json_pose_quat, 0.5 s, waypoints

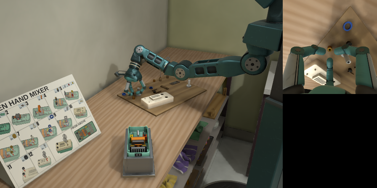R 584 317 40, 0 0 -100, 33 -94 0, 26, tips 0 -21 137, 18 11 137, -19 11 136. Base. Camera -552 998 702, 75 -49 -45, -55 -84 -1
{"arm": {"position": [0.584, 0.317, 0.040], "rotation": [0.001, -0.985, -0.170, -0.001], "gripper": 0.026, "thumb": [0.000, -0.021, 0.137], "index": [0.018, 0.011, 0.137], "middle": [-0.019, 0.011, 0.136]}, "base": [0.000, 0.000, 0.000]}

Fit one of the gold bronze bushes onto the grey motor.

{"arm": {"position": [0.584, 0.317, 0.012], "rotation": [0.001, -0.986, -0.167, 0.000], "index": [0.018, 0.011, 0.136]}}
